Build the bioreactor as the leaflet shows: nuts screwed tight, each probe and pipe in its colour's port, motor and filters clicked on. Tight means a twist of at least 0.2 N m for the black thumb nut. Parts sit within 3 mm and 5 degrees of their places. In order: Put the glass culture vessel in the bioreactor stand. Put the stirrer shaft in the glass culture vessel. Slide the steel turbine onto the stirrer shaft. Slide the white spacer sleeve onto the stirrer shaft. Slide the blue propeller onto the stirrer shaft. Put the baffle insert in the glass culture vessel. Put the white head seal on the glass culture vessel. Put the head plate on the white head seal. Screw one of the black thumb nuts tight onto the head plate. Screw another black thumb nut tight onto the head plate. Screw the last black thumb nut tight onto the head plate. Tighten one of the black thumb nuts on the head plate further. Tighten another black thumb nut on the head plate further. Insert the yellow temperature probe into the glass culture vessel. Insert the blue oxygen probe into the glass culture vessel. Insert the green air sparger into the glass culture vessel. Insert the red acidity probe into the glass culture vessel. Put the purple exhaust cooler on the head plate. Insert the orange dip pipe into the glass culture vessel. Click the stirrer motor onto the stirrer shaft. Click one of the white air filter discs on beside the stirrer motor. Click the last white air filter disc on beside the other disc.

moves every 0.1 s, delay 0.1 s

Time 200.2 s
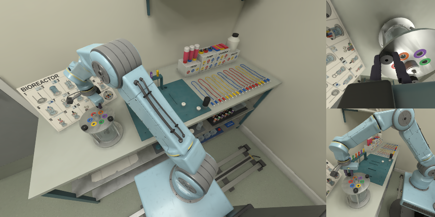C551 R413631364500600500570499429024e473543323

R504501501500540500500
R502500500500522500500
R501500499500508500500
hold
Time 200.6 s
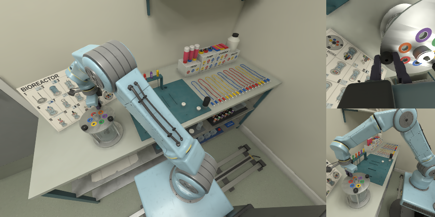C551 R414631365501600500529499404024e470542320

hold
R500500499500499500511
hold
hold
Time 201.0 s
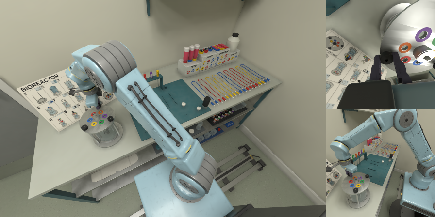C551 R414631365501600500529500404026e470542319

hold
R499500499499494500500
R496500501499482500500
R494501501500468500500e504504512
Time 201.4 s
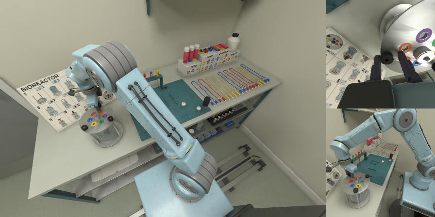C551 R413631365500600499535499406035e470542320

R494501499500454500500e507503513
R495500495500445500500e507502512
R496500493500444500500e507501510
R497500492500443500500e508500510
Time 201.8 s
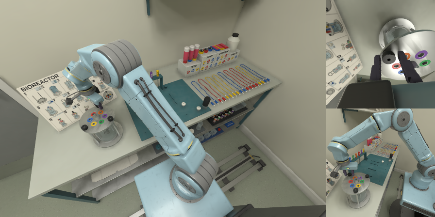C551 R411631364501600499587499451035e473543325

R499500492500444500500e509500510
R501500492500444500500
R502500492500444500500
R504500493500444500500
